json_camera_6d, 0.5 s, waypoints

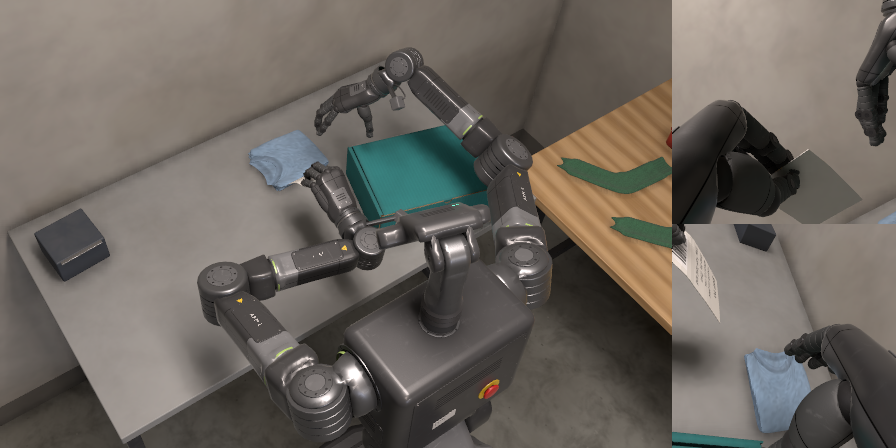R 21 -216 1870, -13 65 75, -99 -6 -12, 96, tips 15 -12 123, 21 105 124, 4 106 125, -13 107 121, -28 103 103. L -37 -106 1738, -46 -30 83, 23 87 44, 0, tips 15 -41 123, 20 -51 126, 4 -51 124, -12 -50 120, -27 -48 109. Base. Camera 1560, 3 -60 -80
{"right": {"position": [0.021, -0.216, 1.870], "rotation": [0.032, 0.757, -0.653, -0.991, -0.062, -0.121], "gripper": 0.096, "thumb": [0.015, -0.012, 0.123], "index": [0.021, 0.105, 0.124], "middle": [0.004, 0.106, 0.125], "ring": [-0.013, 0.107, 0.121], "little": [-0.028, 0.103, 0.103]}, "left": {"position": [-0.037, -0.106, 1.738], "rotation": [0.855, -0.399, 0.333, 0.232, 0.866, 0.444], "gripper": 0.000, "thumb": [0.015, -0.041, 0.123], "index": [0.020, -0.051, 0.126], "middle": [0.004, -0.051, 0.124], "ring": [-0.012, -0.050, 0.120], "little": [-0.027, -0.048, 0.109]}, "base": [0.000, 0.000, 0.000]}

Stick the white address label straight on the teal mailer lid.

{"right": {"position": [0.026, -0.218, 1.874], "rotation": [0.032, 0.754, -0.656, -0.990, -0.067, -0.125], "gripper": 0.096, "thumb": [0.016, -0.012, 0.123], "index": [0.021, 0.105, 0.124], "middle": [0.004, 0.107, 0.125], "ring": [-0.013, 0.107, 0.122], "little": [-0.028, 0.104, 0.103]}, "left": {"position": [-0.031, -0.108, 1.740], "rotation": [0.854, -0.396, 0.337, 0.228, 0.868, 0.442], "gripper": 0.000, "thumb": [0.016, -0.056, 0.117], "index": [0.020, -0.037, 0.120], "middle": [0.005, -0.045, 0.121], "ring": [-0.012, -0.050, 0.120], "little": [-0.027, -0.048, 0.109]}, "base": [-0.006, -0.107, -0.105]}
